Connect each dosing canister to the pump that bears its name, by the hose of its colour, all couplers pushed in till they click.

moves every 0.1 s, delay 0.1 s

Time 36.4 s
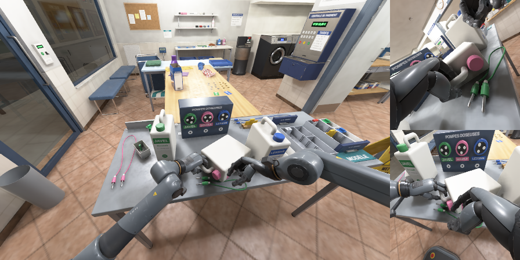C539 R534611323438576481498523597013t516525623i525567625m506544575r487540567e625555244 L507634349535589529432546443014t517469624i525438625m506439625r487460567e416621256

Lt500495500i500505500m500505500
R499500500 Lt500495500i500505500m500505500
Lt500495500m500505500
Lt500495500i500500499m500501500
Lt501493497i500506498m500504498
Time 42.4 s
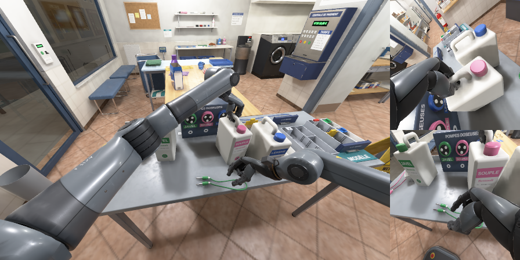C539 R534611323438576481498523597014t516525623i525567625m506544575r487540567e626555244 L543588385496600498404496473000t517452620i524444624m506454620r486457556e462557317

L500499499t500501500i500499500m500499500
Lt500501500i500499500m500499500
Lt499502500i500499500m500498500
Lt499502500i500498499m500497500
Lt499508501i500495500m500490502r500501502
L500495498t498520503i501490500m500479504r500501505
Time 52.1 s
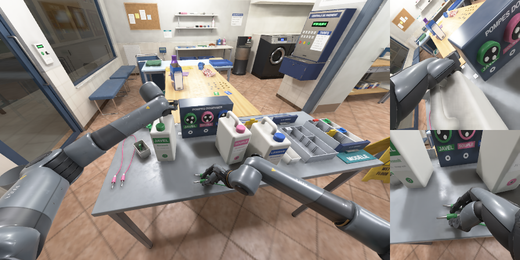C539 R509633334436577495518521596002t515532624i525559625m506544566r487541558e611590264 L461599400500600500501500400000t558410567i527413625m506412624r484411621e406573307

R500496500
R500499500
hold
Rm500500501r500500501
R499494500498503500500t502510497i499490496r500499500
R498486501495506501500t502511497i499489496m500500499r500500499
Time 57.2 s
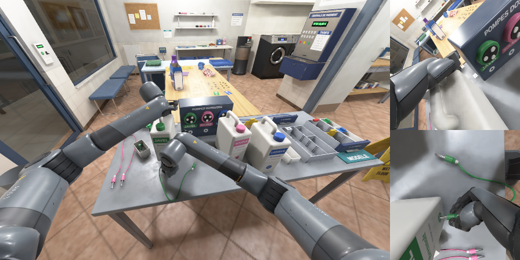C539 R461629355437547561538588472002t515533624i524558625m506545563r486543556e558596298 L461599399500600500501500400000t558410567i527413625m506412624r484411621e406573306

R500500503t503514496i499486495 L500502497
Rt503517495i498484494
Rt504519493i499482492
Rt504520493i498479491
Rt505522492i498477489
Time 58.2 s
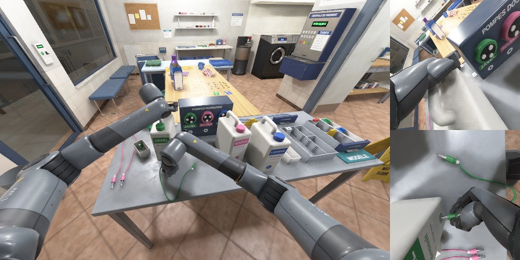C539 R461629356437547561538588471000t513536623i524558625m506545563r486543556e558596299 L461600397500600500501500400000t559410567i527413625m506412624r484411621e405574305

R499499508 L500503496
R498499509 L500504496
R499499509e499493505 Li500503500m500502500
Li500505500m500504500
R499499506t512529487 L501504498i499507501m500506500
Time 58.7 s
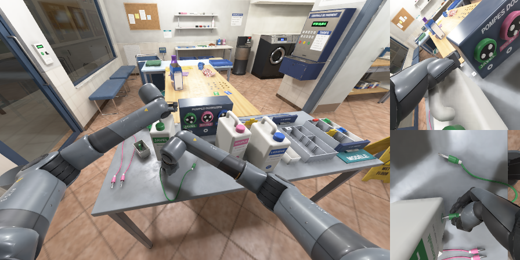C539 R461629358437548561538588471000t511537622i524558625m506545563r486543556e558595300 L461600397500600499501499400000t558410567i528410624m506410625r484410621e404574305

R499500503e501495503 L501503500i499510501m500508500r500502501
Re502494504 L501502500i499512500m500509499
R499500502
hold
Rt513529486i498467481 L500502497
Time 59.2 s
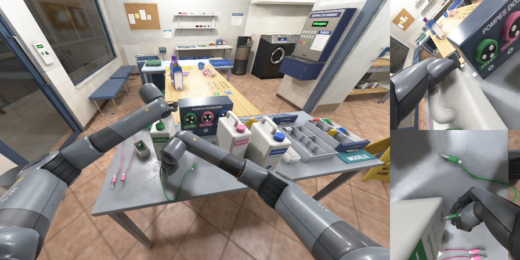C539 R461629358437547561538588471000t511537622i524558625m506545563r486543556e558593301 L461600398500600500502500400000t558410567i527414625m506414625r484412622e405574305

hold
R499499502t513528488i498469483 Li500497500m500497500r500499499
R499498502 L500501497i500496500m500496500
R499497501t513527489i498471484 L500501496m500496500
L500503496i500500499
R499499502 L500504495i500503499m500502500
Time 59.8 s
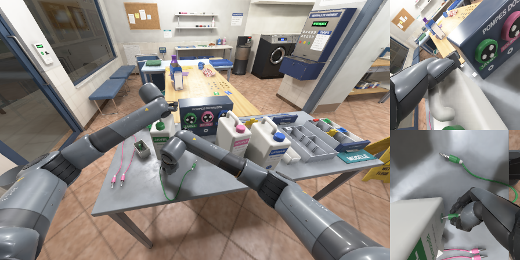C539 R461629358437547561538588471000t513535623i524557625m506545563r486543556e558592301 L461599398500600500501500400000t558410567i528409625m506409625r484410621e405574305

R499499505t512526489i498472485 L501505493i499506500m500506500r500502501
R499499507 L501506492
R499499508 Lm500508500r500505500
R500499506 Li499508501m500511499r501507500
Lr501508500
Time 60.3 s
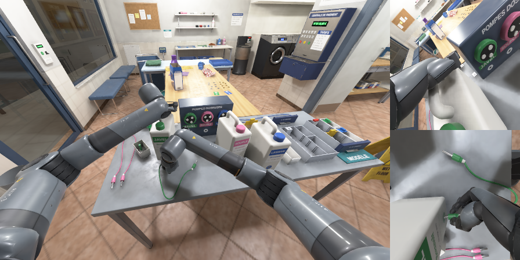C539 R460629360436547561538588471000t513535623i524557625m506545563r486543556e557592301 L461599397500600500501500400000t558410567i528408624m506408625r483408621e405574305

R500499503 L501506495i499509501r501510500
R501499501 L501504496i499510501m500512499r501511500
R501499499 L501503497i499512500
hold
hold
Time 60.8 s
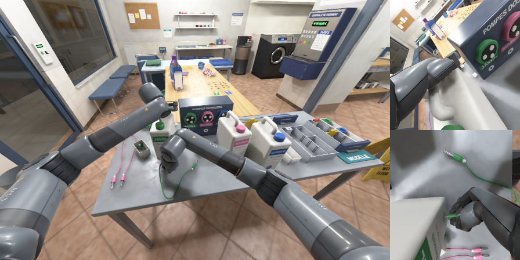C539 R460629360437547561538588472000t514535623i524557625m506545563r486543556e558592301 L461599398500600501501501400000t559410567i527412625m506412625r484412621e405574305

hold
Rt509520493i498478490 Li500501500m500500499r500498499
Rt503507498i499492497 Lr500496499
Rt500499500i500501500 Lm500501499r500495499
Rt500499500i500501500 Li499506501m500504500
Rt501499500i500502500 Li499509501m500508500r500501500
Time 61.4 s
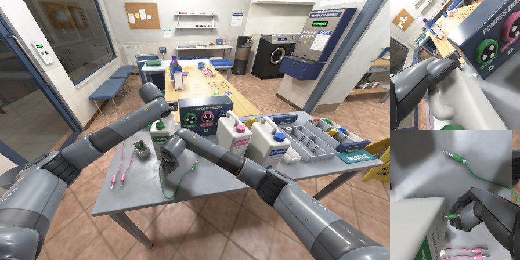C539 R460629360437547562538588472003t513533623i525560625m506545563r486543556e558592301 L461599398500600500501500400000t558410567i528409624m506409624r483408620e405574305

Rt501498500i500502500 Li499512501m500511500r500503501
Rt501495500i500505500m500500502r500499502
Rt503488500i501510500m500499506r500499505
Rt503491500m500500506r500500506 L500503496
Rm500500506r500499505
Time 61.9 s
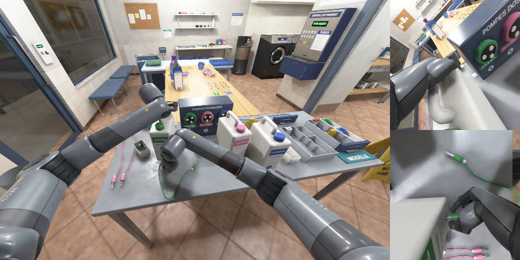C539 R460629360437547562538588472014t515525623i525567625m506544567r487542559e558592301 L461599398500600501501501400000t558410567i527414625m506414625r484411621e405574305

Rm500500506r500499505
Rr500499504
R500499499m500499503r500499503 L500502497
R505495498503501499500m500500502 L500501499
R509491496507504498500m500500501 L500499502
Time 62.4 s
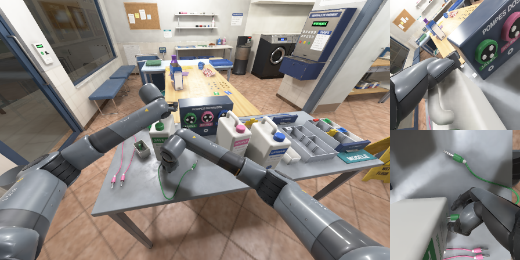C539 R461628360437547562538588472019t516522623i526570625m506544574r487540566e558592301 L461600398500600501501501400000t558410567i527415626m506415625r484411621e405574305

R508491494510506496500r500500501
R505492493512507495500 Li501492498m500492499
R501494493513508495500e497492505 Li501490498m500487499
R498496493513508496500e494488508 Li501490498m500487499
R498498494511506497500e493488507 Li500498500m500498500
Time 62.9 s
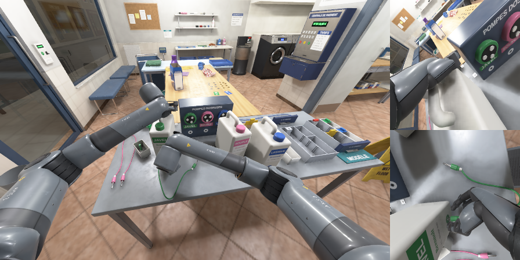C539 R464624358449537578542589486019t516522623i526570625m506544575r487540567e560590303 L461599399500600500501500400000t559410567i528410624m506408624r484411621e406574306

R499499496508504497500e494491505 L500500501i500503501m500505501
R500499498504503498500e496494503 Lm500507501
Li500503501
R500500500500500500500
Li500501500
Rm500495501
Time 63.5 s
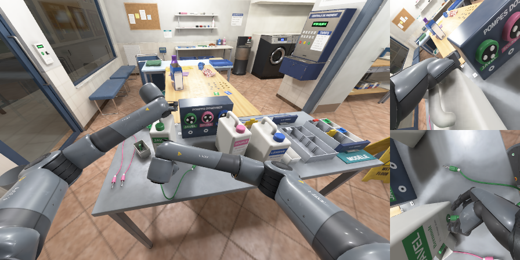C539 R464624357454530584545589492019t516522623i526570625m506544575r487540567e557586305 L461600399500600500501500400000t558410567i527412625m506412625r484411621e406574306

Rm500499506
Rm500504509
Rm500504510
Rm500505510
Rm500506509
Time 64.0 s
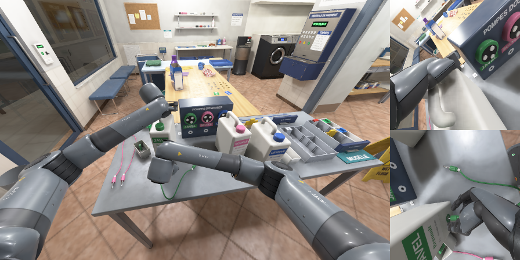C539 R464624357454530584545589492019t516522623i526570625m506545587r487540567e557586305 L461600399500600500501500400000t558410567i527413625m506412625r484411621e406574306

Rm500507509
Rm500508509
Rm500508509
Rm500509508
Rm500508507
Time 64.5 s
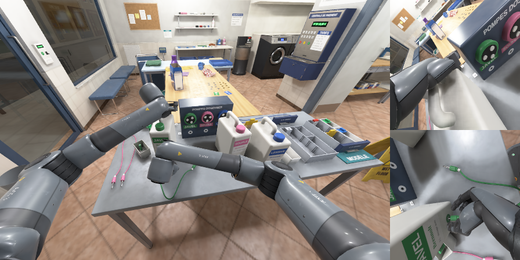C539 R464624357454530584545589492026t516522623i526570625m506558601r487540567e557586305 L461600399500600500501500400000t558410567i527413625m506412625r484411621e406574306

Rm500505506
Rm500503505
Rm500502505
Rm500503505
R499501500m500503505
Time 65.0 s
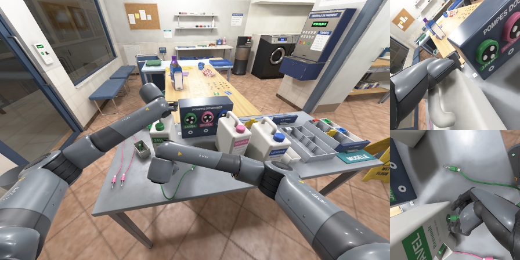C539 R464624357454530584545589492029t516522623i526570625m506564610r487540567e557586305 L461600399500600500501500400000t558410567i527413625m506412625r484411621e406574306

R494507500m500503504e494496503
R490514501m500503504e489492505
R488515501m500503504e487490505
R489513501m500503504e488490504
R494508500m500503504e493494503
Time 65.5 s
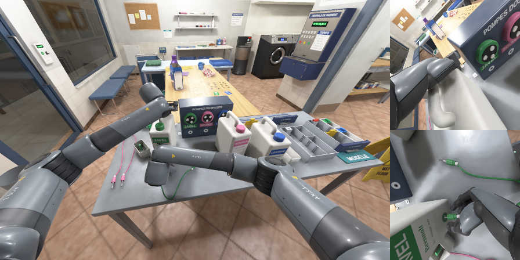C539 R459630357455530584545589493031t516522623i526570625m506569617r487540567e552582307 L461600399500600500501500400000t559410567i527413625m506412625r484411621e406574306

Rm500504504
Rm500506504
Rm500509504
Rt501506501i499494500m500498503
Rt504520499i499484495m500500503
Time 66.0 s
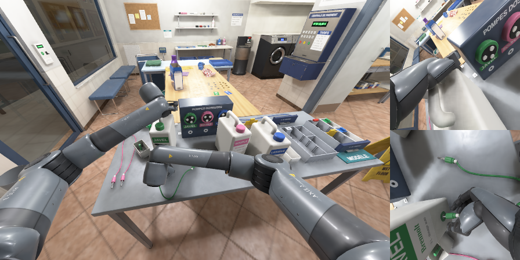C539 R459630357454530584545589492032t517523623i526569625m506574624r487540567e551581308 L461599399500600500501500400000t558410567i527413625m506412625r484411621e406574306

Rt504520498i499484495m500492502
Rt503515498i499485494m500485495
Rt504521495i499487495
Rt505526493i499486495
Rt506529490
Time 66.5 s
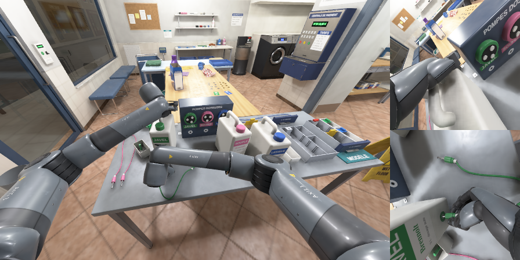C539 R459630357454530584545589493009t518534625i525560623m506558620r487540567e551581308 L461599399500600500501500400000t558410567i527413625m506412625r484411621e406574306

Rt506531488i499486494 L500500500
Rt507532487m500497498
Rt507533486m500494497
hold
hold
R501501502t503513494e499496501 L500501500
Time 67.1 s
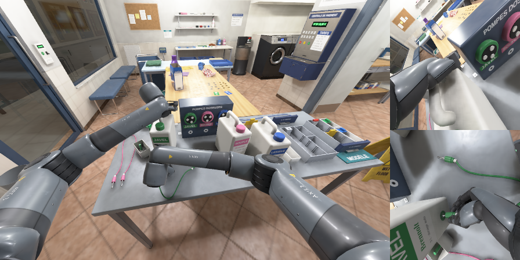C539 R458630357454530584545589493005t519537625i525562623m506555618r487540567e551581308 L461599399500600500501500400000t558410567i527413625m506412625r484411621e406574306

R501500503t504517491e499492503 L500502498
R500500505t504519490m500497499e498491504 L500503497
R500499507t506526486m500499499e498491504 L500503497
R500499509t507534482m500499500e498491503 L501503496
R500499511e498491503 L501504495i500501500
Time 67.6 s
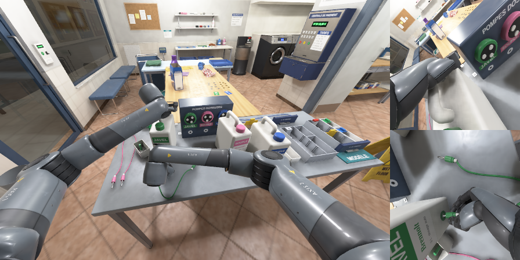C539 R458630358454530584545589492005t519536623i525561623m506554618r487540567e550577310 L461599398500600500501500400000t558410567i527412625m506411625r484411621e405574305

R501499513e498491503 L501506495i500503500m500503499
R502500514e497491503 L501507494i499506500m500506499r500503499
R503501515 L501508493i499510500m500510498r500505499
R503501517i499484495 L501509492i499514500m500513498r501508499
R503501519 L501511491i498516500m500517498r501510499
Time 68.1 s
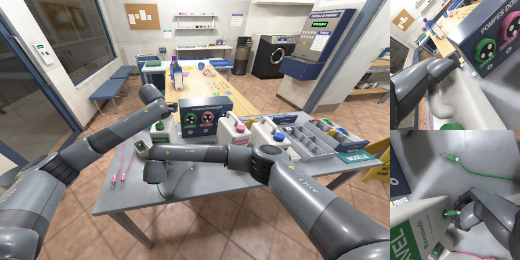C539 R457630359454530583544589492002t517541621i525565623m506554618r487540567e548574311 L461599397500600501501501400000t559410567i528409624m506409624r483409620e404575305

R504501519 L501512491
hold
R506499510 L503511493
R505499502 L502507500i500504500m500503500r500500501
R505499495 L500502507i499507501m500504500r500500502
